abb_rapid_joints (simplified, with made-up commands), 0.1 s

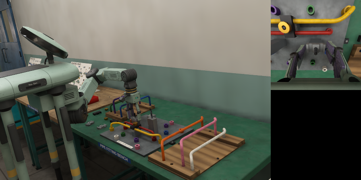R joints -42 108 68 130 62 94 88, 512 -159 80, 0 0 -100, 1 100 0, 65. Torso joints 600. Base. Camera -365 -1365 652, 58 77 -27, 77 -62 -13
MoveAbsJ [-41.8,107.9,68.4,130.5,62.5,93.7,87.5], v10, fine, tool0;
g_MoveTo 65.3;
Set_torso [600.2];
Set_base [0.0,0.0,0.0];

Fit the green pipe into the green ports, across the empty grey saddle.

MoveAbsJ [-41.8,108.5,67.1,129.7,61.3,94.6,87.7], v60, fine, tool0;
Set_base [0.0,-0.1,0.0];
